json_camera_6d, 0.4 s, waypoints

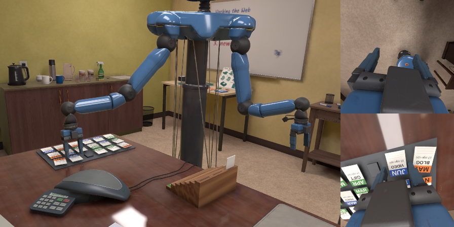R -485 199 1379, 10 99 9, -77 13 -62, 60. L 690 172 1454, 4 98 19, -89 12 -44, 94. Base. Camera 598, 3 -97 -25
{"right": {"position": [-0.485, 0.199, 1.379], "rotation": [0.629, 0.010, -0.778, -0.772, 0.133, -0.622], "gripper": 0.060}, "left": {"position": [0.690, 0.172, 1.454], "rotation": [0.454, 0.147, -0.879, -0.890, 0.122, -0.439], "gripper": 0.094}, "base": [0.000, 0.000, 0.000]}

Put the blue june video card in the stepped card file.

{"right": {"position": [-0.485, 0.213, 1.381], "rotation": [0.629, 0.010, -0.777, -0.771, 0.132, -0.622], "gripper": 0.050}, "left": {"position": [0.691, 0.172, 1.454], "rotation": [0.454, 0.147, -0.879, -0.890, 0.122, -0.439], "gripper": 0.094}, "base": [0.000, 0.000, 0.000]}
